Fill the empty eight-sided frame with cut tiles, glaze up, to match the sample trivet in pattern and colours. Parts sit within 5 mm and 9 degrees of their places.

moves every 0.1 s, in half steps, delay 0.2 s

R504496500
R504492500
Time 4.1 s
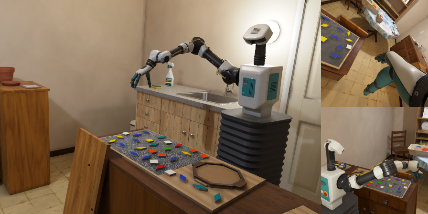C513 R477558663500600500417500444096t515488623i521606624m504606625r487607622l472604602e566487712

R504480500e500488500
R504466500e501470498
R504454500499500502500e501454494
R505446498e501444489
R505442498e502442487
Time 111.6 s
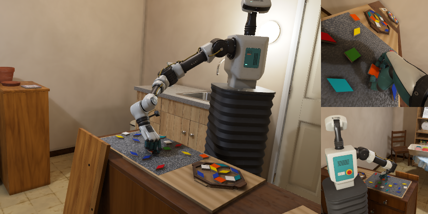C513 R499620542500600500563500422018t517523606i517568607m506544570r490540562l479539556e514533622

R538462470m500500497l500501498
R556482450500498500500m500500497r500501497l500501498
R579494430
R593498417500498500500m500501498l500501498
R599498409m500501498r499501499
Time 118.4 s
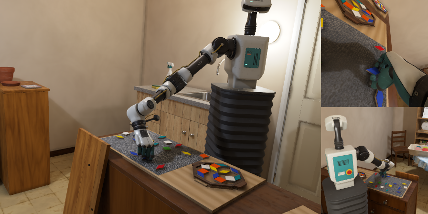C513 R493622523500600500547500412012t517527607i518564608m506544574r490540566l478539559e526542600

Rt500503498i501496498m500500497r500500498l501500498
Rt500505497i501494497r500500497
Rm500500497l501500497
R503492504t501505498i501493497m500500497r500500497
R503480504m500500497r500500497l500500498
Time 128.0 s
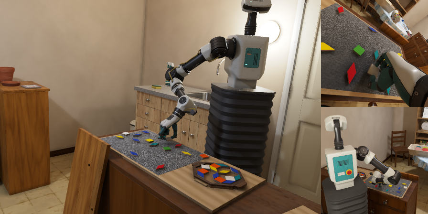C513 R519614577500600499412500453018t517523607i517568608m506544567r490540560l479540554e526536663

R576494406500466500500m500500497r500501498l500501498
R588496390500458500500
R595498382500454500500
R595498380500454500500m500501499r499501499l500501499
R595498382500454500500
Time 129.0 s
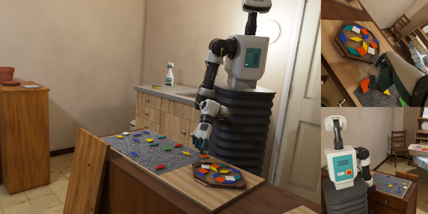C513 R562613522500600501466501406018t517523607i517568608m506545563r490542556l478542551e577573624

R562502424500468500500
R547508441500476500500
R531514464498484499500
R518516482498492499500
R509512496
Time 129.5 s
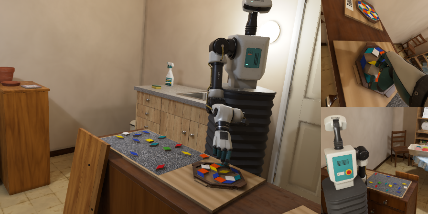C513 R577614503500600501492501400018t517523607i517568608m506545563r490542556l478542551e586570606

R504506497
hold
hold
hold
hold
hold
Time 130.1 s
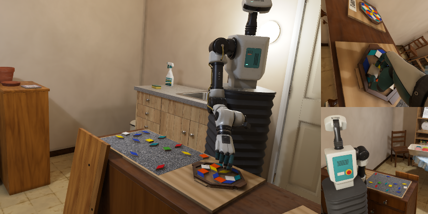C513 R578617502500600500493500400018t517523607i517568608m506545563r490542556l478542551e587570605

hold
R501498503
R500498504
hold
hold
R502496501
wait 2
R502500501499498502500
R501502503
R501502503500498500500
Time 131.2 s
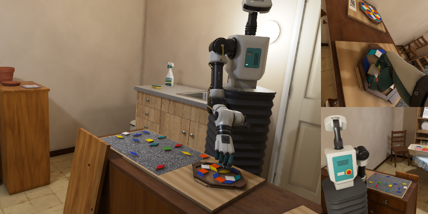C513 R578617502500600500493500400018t517523607i517568608m506545563r490542556l478542551e586570606

R501502503
R502500501
hold
hold
hold
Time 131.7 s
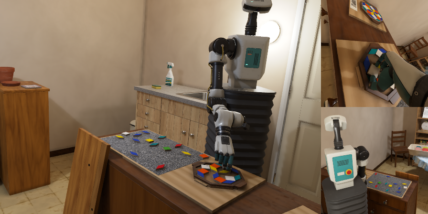C513 R578618503500600500494500400018t517523607i517568608m506545563r490542556l478542551e586570606

R502498501t500503499i501496499
Rt500501500i500499500
Rt500498500i500502500
Rt499496500i499503499
R501488503t500497500i500502500
R501478503t500499500i500503500m500499503r500499502l500499501
R495474506500504500500t500501499i500502500m500499507l501498505
R487476513500510500500m500498507r500499506l500499504
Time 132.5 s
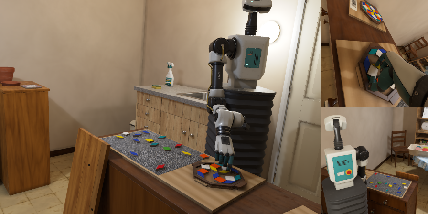C513 R578617503500600500494500400023t516520607i517571608m506545563r490542556l478542551e586570606

R469484531500524500500m500500506r500499504l501498504
R448492550500540500500m500500505l501499504
R428496573500556500500r500500502l501500504
R416496588500566500500r500500502
R412496597501570503500m500500501r500500502l500500502
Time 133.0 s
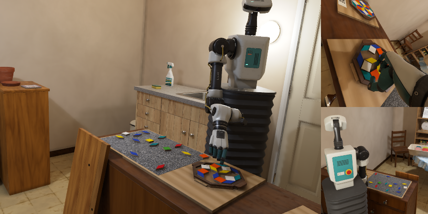C513 R569613510500600500472500404022t516521606i517573608m506543573r490540562l479539557e582572615

R413498604501572503500r500500502
R416498606500572500500r500500502
R416498610502574501500
R419498614502572501500
R421498619502572501500
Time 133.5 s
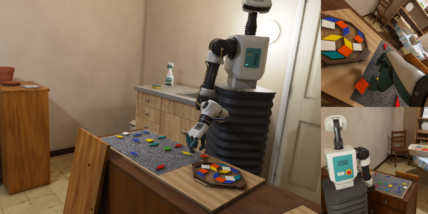C513 R546613537501600499420500439022t516521606i517573608m506543574r490540565l479539560e569571634

R423498623502572501500
R428498623502570501500
R431498624502570501500
R435498622502568501500
R444498613503560499500
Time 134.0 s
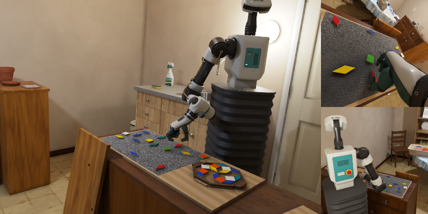C513 R526613568500600499400500499022t516521606i517573608m506543574r490540566l479539560e548560652

R452498601503552499500
R465506579504540500500
R476514557504530500500
R487524536503520499500
R494528521501512498500
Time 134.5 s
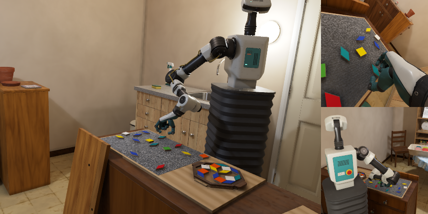C513 R514614594500600499410500544022t516521606i517573608m506543574r490540566l479539560e526539659

R498524508
R502514501
hold
hold
R501498498
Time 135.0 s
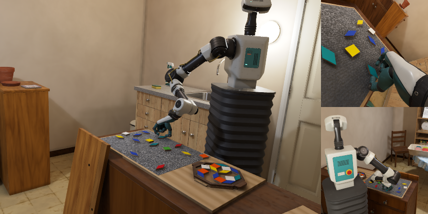C513 R512620598500600500414500550022t516521606i517573608m506543574r490540566l479539560e529541660

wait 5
R502498496
hold
hold
hold
R504506497t501505500i501495500
R504512497
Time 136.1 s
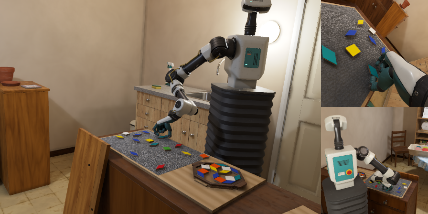C513 R512620598500600500413500550022t516521606i517573608m506543574r490540566l479539560e529541660

Ri500495500
R503500499t500502500i500495500
Ri500495500
Rt500502500i501495500
Rt500503500i500495500
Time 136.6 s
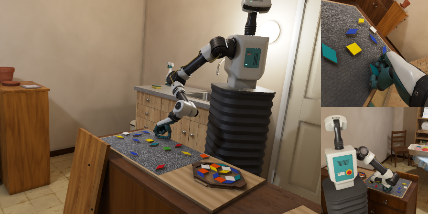C513 R512622598500600500413500550013t517526606i517566608m506543574r490540566l479539560e531544660

Rt500500499i500499500
Rt500501499i500498498m500500499l500500499
Rt501504498i501496497m500500497r500500497l501500497
Rt501506498i501494497
R503494499m500500497r500500497l501501497
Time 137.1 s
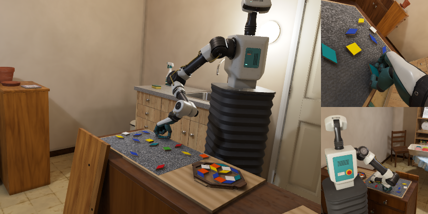C513 R512622598500600500413500550011t517528606i518563607m506543573r490540565l479539559e531544660

R503482499i501493497m500500497r500500497l501501497
R502468496t499505498m500500497
R504456491499496502500m500500497r500500497l500500498
R509452482500492500500
R518466460502482501500m500500497r500501497l500500498
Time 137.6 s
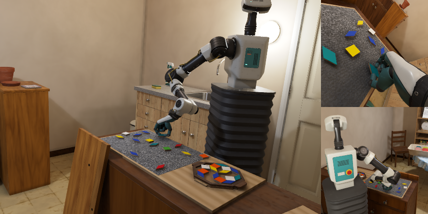C513 R512617598500600499413500549010t518529607i518563608m506543568r490540560l479540554e526538659

R527484433502470501500
R539494403500456500500m500500497r500501498l500501498
R545496382500444500500
R552498369500438500500
R552500365499436502500m500501499r500501499l500501499
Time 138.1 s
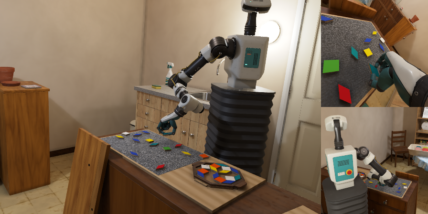C513 R519612578500600500402500520010t518529607i518563608m506544564r490541557l478541552e539554653

R552498365499436502500
R552498365499436502500
R552498363497436501500r499502499
R552498363497436501500
R552498363498436499500
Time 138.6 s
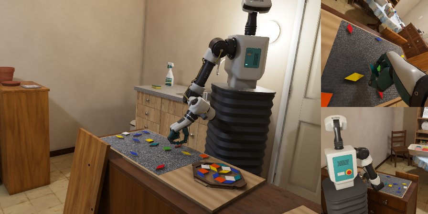C513 R532612544500600501407500464010t518529607i518563608m506544563r490542556l478542551e559569633

R552498365498436499500
R552498368498436499500
R552498368498436499500
R551496367497438501500
R550496368497438501500
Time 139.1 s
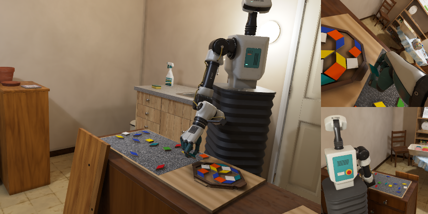C513 R545613509500600501441501419010t518529607i518563608m506544563r490543555l478542551e569569608

R545496382498444499500
R540498397498450499500
R533502420496462498500
R525508441496472498500
R515512465498482499500
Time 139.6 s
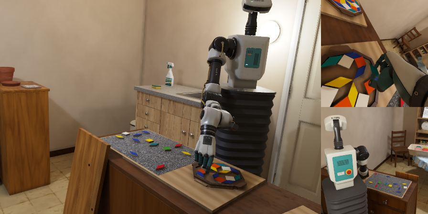C513 R555613479499600501484501401010t518529607i518563608m506544563r490543555l478542551e574559581

R509514482498490499500
R505512494
R502506501
hold
R501498503
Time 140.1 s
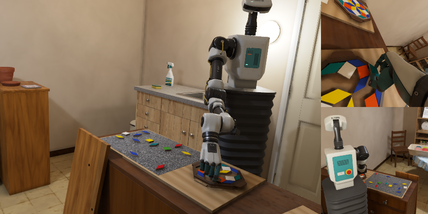C513 R558617474500600500493500400010t518529607i518563608m506544563r490543555l478542551e575554575

hold
hold
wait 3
R502494505
hold
hold
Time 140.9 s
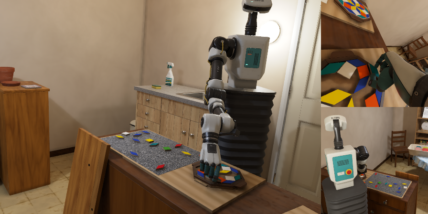C513 R558617474500600500493500400010t518529607i518563608m506544563r490543555l478542551e575554575

hold
R500500504500496500500
R498502504500494500500
R498506504
R501506503
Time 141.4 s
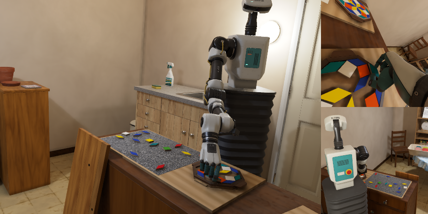C513 R557617475500600500495500400010t518529607i518563608m506544563r490543555l478542551e575554575

hold
hold
hold
R501498503t499504498i501495498
Rt500501499i501498499
Rt500499500i500501500
